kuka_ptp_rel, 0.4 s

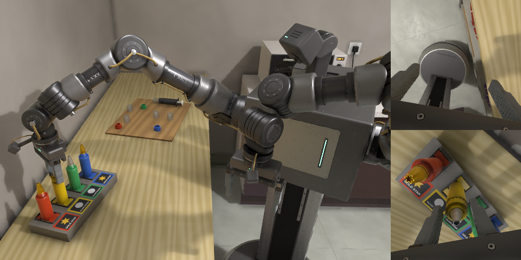R joints -41 144 -11 73 -31 53 -45, 519 -628 144, 0 0 -100, -24 -97 0, 43. L joints 138 -5 -105 105 -57 41 -154, 384 -45 214, 0 0 -100, 0 -100 0, 110. Torso joints 621. Base. Camera 966 118 742, -76 -43 -49, -50 87 1

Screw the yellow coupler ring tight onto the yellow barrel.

R: PTP_REL {A1 -0.29, A2 0.15, A3 -0.15, A4 -0.20, A5 0.31, A6 0.21, A7 -47.32}
L: PTP_REL {A1 -0.13, A2 0.03, A3 -0.08, A4 0.07, A5 0.05, A6 -0.15, A7 0.00}
SET_torso({t1 0.9})
